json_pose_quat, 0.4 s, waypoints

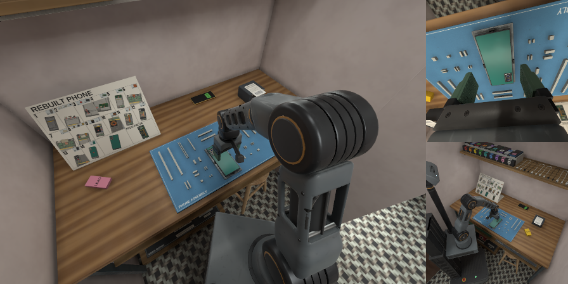R 412 190 113, 1 0 -100, -65 76 -1, 82. Base. Head 10 53. Camera 13 179 696, 60 10 -80, 17 -99 0
{"arm": {"position": [0.412, 0.190, 0.113], "rotation": [0.003, -0.348, 0.937, -0.002], "gripper": 0.082}, "base": [0.000, 0.000, 0.000], "head": [0.168, 0.920]}

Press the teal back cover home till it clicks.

{"arm": {"position": [0.373, 0.157, 0.137], "rotation": [0.001, -0.348, 0.937, -0.002], "gripper": 0.090}}
